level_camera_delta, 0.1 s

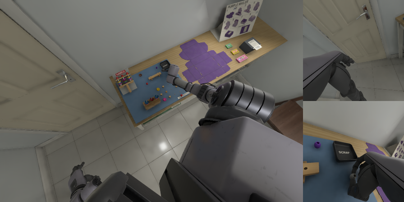R 179 889 576, 0 100 0, 27 0 96, 6, tips 16 30 108, 22 58 109, 5 44 73, -11 40 65, -27 38 59. L -347 695 -182, 0 100 0, 86 0 -51, 96, tips 15 12 123, 26 -105 124, 5 -106 125, -16 -106 122, -40 -102 103. Base. Camera 1710, 0 95 32, 100 0 0

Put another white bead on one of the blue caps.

R500497500500500500494t500504499i500497499m500500497r500500497l500500498 B500500500
